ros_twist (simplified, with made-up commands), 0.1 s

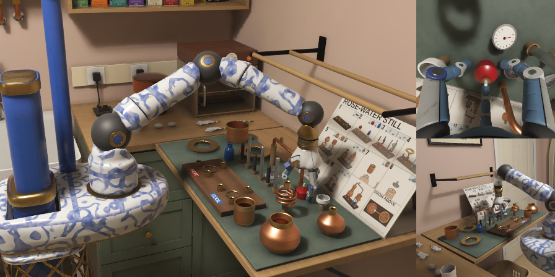R 607 -167 31, 4 1 -100, 12 99 1, 59, tips 0 -37 147, 33 19 146, -33 19 147. Base. Camera -116 -1215 708, 33 86 -38, 94 -35 3

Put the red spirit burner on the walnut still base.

twist: {linear: {x: 0.000, y: 0.000, z: 0.000}, angular: {x: 0.00, y: 0.00, z: 0.00}}
gripper: {position: 0.056}
thumb: {thumb_x: 0.000, thumb_y: 0.032, thumb_z: 0.000}
index: {index_x: -0.018, index_y: -0.014, index_z: -0.001}
middle: {middle_x: 0.023, middle_y: -0.013, middle_z: -0.001}
cmd_vel: {linear: {x: 0.000, y: 0.000}, angular: {z: 0.00}}
